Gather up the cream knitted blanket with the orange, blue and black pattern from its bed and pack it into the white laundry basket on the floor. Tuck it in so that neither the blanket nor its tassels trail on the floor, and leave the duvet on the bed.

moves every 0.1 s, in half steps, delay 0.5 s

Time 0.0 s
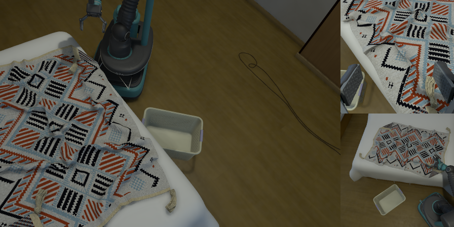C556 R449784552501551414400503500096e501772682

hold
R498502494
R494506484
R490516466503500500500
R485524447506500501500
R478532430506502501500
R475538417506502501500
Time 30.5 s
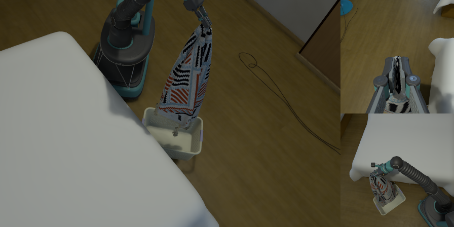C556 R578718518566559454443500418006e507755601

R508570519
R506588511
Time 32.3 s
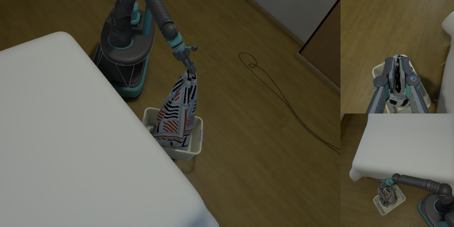C556 R580797516563567462449500414006e496744622

R500610500503498503500
R500610500
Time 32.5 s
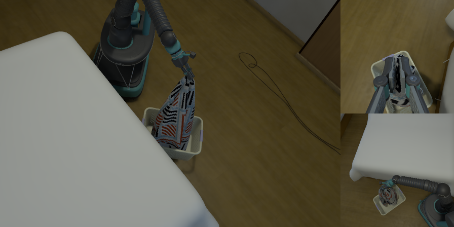C556 R580809516563569464450500413006e497745619

R500610500500496503500
R500610500501496504500
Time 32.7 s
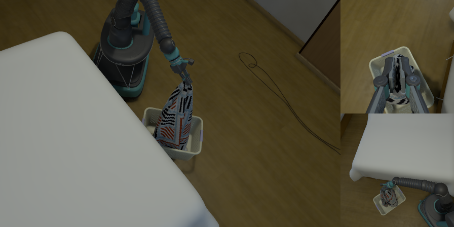C556 R580821516562570466452500413006e499747616

R500610500
R502610499501498502500
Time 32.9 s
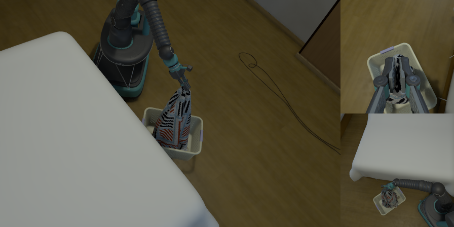C556 R580833516562571467452500412006e501748612

R502612499501496502500
R502610499501496502500
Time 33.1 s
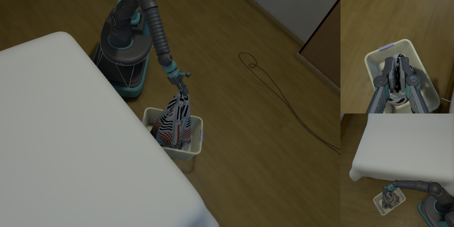C556 R580845516561572467453500412006e504751607

R500610500503498503500
R500610500501498504500
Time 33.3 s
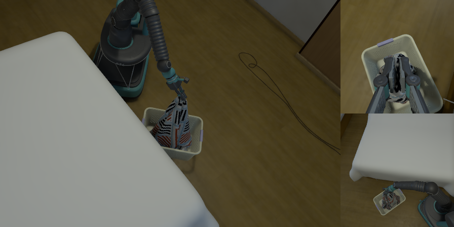C556 R581857516561573469454500411006e507755602

R502612499500496503500
R503612500501496502500
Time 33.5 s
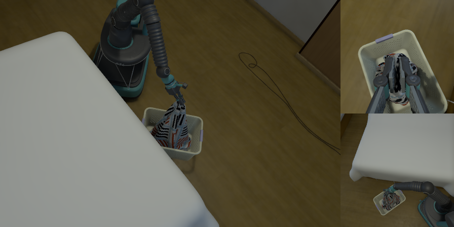C556 R581869516561573470455500411006e510759597

R500612500501498502500
R502610499500498503500
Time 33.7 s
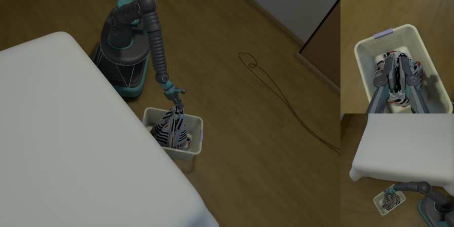C556 R581881516560574471456500410006e513764590

R502610499500498503500
R503610500501496502500
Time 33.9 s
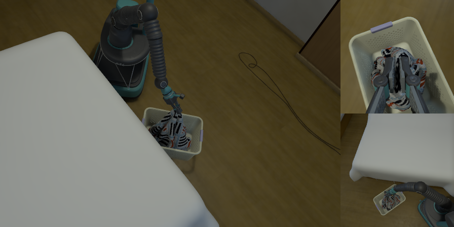C556 R581892515559575472457500410006e517771585

R500606500501496502500
R500598500
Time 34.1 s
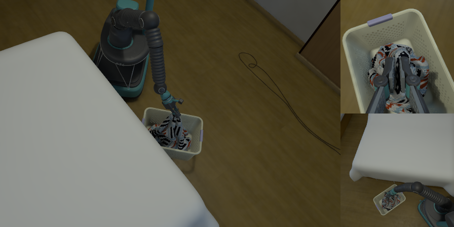C556 R581904515559576473458501409006e520778579

R502590499500500503500
R503582500
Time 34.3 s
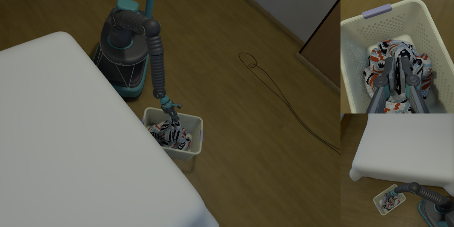C556 R582916515559576473459500409006e523786574

R503574500501500502500
R502568499501500502500
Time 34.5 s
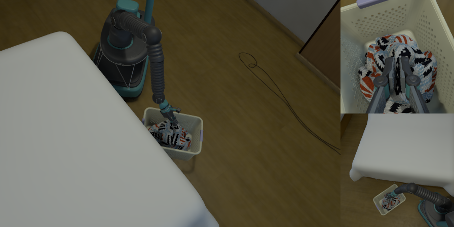C556 R582928515559577475460500408006e525795569

R503566497
R502562499
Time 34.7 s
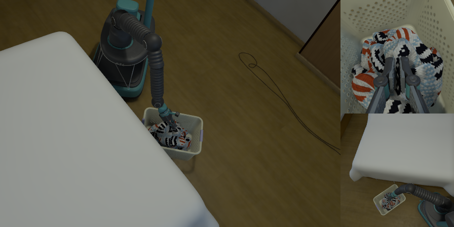C556 R582938515558577475460500408006e527804566

R503552500
R500538500501500502500
